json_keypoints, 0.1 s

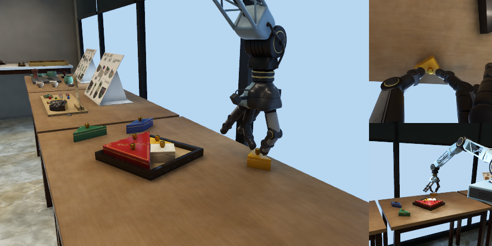R 869 -264 64, 0 0 -100, 34 94 0, 24, tips 0 -25 175, 30 124 157, 0 22 178, -30 119 162. Camera 121 -668 346, 71 65 -26, 68 -74 0
{"arm": {"points": [869.0, -263.8, 184.3, 861.4, -284.8, 64.3, 876.4, -243.0, 64.2], "thumb": [0.0, -25.4, 175.4], "index": [30.3, 124.5, 157.1], "middle": [0.0, 22.4, 177.7], "ring": [-30.3, 119.3, 161.7]}}

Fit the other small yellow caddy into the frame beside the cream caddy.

{"arm": {"points": [869.0, -263.8, 178.1, 862.8, -281.5, 58.1, 875.3, -246.4, 58.0], "thumb": [0.0, -21.4, 175.4], "index": [30.3, 124.1, 157.5], "middle": [0.0, 18.4, 177.7], "ring": [-30.3, 124.8, 156.4]}}
